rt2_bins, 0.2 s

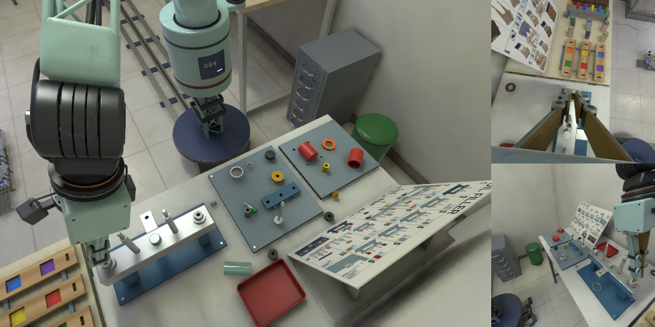R 840 -580 203, 0 -35 -94, -100 0 0, 9. Base. Camera 1126 -412 764, -48 28 -83, 51 86 0

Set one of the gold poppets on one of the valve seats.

0 128 128 125 130 127 128 246 128 128 128
